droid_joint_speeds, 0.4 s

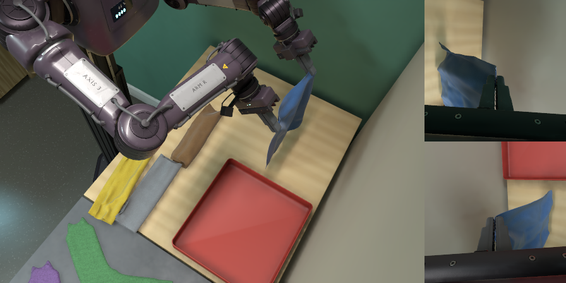R joints 69 9 -91 91 -71 -65 71, 530 54 1089, 71 1 -71, -71 0 -71, 2. L joints -9 13 10 120 -33 -62 -55, 529 274 1100, 71 0 -71, 71 1 71, 2. Torso joints 937. Base. Camera 656 -490 1957, -24 42 -88, 84 54 2

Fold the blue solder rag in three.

[0.00, 0.03, 0.00, 0.03, 0.01, 0.00, -0.01, 1.00, 0.01, 0.01, -0.03, -0.01, 0.02, -0.01, 0.00, 1.00, 0.000, 0.000, 0.000, 0.000]
